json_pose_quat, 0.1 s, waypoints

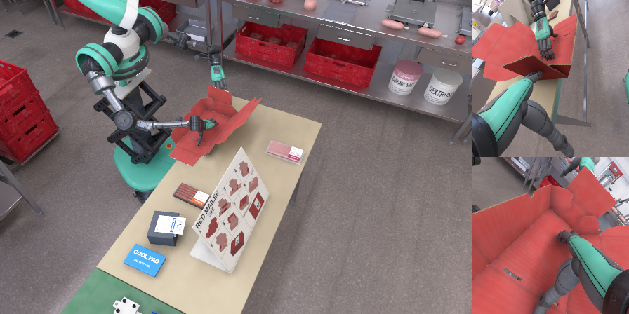R 538 -83 797, 0 3 -100, -6 100 3, 96, tips 14 -37 105, 21 130 107, 4 130 109, -13 131 105, -31 124 85. L 450 219 866, 0 1 -100, -57 82 1, 96, tips 22 31 114, 26 -143 97, 5 -158 96, -18 -145 98, -38 -123 85. Base. Camera 1221 -1162 2119, -27 59 -77, 90 43 1
{"right": {"position": [0.538, -0.083, 0.797], "rotation": [0.000, 0.030, -0.999, -0.016], "gripper": 0.096, "thumb": [0.014, -0.037, 0.105], "index": [0.021, 0.130, 0.107], "middle": [0.004, 0.130, 0.109], "ring": [-0.013, 0.131, 0.105], "little": [-0.031, 0.124, 0.085]}, "left": {"position": [0.450, 0.219, 0.866], "rotation": [0.001, -0.301, 0.954, 0.005], "gripper": 0.096, "thumb": [0.022, 0.031, 0.114], "index": [0.026, -0.143, 0.097], "middle": [0.005, -0.158, 0.096], "ring": [-0.018, -0.145, 0.098], "little": [-0.038, -0.123, 0.085]}, "base": [0.000, 0.000, 0.000]}

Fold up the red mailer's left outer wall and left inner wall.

{"right": {"position": [0.533, -0.085, 0.779], "rotation": [0.007, 0.027, -1.000, -0.008], "thumb": [0.019, -0.033, 0.108], "index": [0.021, 0.129, 0.107], "middle": [0.008, 0.124, 0.113], "ring": [-0.013, 0.130, 0.104], "little": [-0.031, 0.125, 0.083]}, "left": {"position": [0.438, 0.231, 0.855], "rotation": [0.002, -0.352, 0.936, 0.002], "thumb": [0.021, 0.032, 0.114], "index": [0.026, -0.144, 0.096], "middle": [0.004, -0.155, 0.100]}}
